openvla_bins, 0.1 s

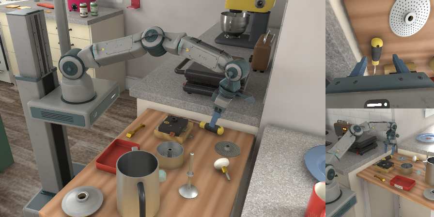R 208 42 1132, -23 79 57, -44 44 -79, 66. Base. Camera 1493, 3 -87 -49

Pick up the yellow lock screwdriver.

132 130 129 127 135 132 154 128 128 128
